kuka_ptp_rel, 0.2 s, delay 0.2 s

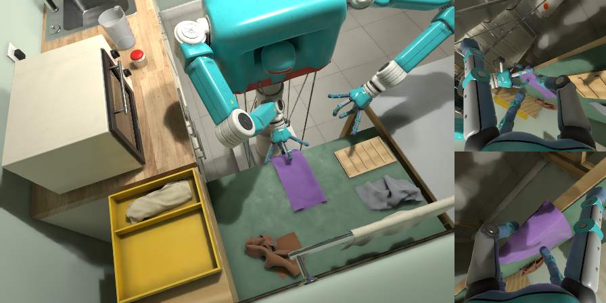R joints 77 6 -122 112 21 -88 142, 315 -33 754, 66 8 -75, 74 8 66, 52, tips 0 -33 123, 95 0 110, 0 33 123, -92 0 112. L joints 42 81 -79 135 86 -25 -41, 263 189 863, 2 -70 -72, 0 72 -70, 28, tips 0 21 123, 91 0 113, 0 -21 123, -96 0 109. Torso joints 464. Base. Camera 774 -262 1773, -48 0 -88, 25 96 -14

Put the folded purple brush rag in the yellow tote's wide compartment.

R: PTP_REL {A1 -0.10, A2 -0.08, A3 0.03, A4 0.33, A5 -0.02, A6 -0.44, A7 0.10}
R: GRIP(43.2)
R: SET_thumb({thumb_x 0.0, thumb_y 3.5, thumb_z 0.0})
R: SET_middle({middle_x 0.0, middle_y -2.1, middle_z 0.0})
L: GRIP(28.7)
